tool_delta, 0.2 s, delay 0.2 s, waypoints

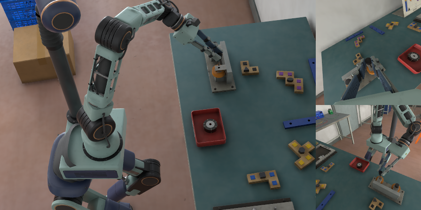R 112 1472 1346, 72 66 -22, -30 1 -96, 21. Base. Camera 2455, -6 80 60, 100 7 0

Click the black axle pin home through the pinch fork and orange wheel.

R489501511500499500479 B500500500
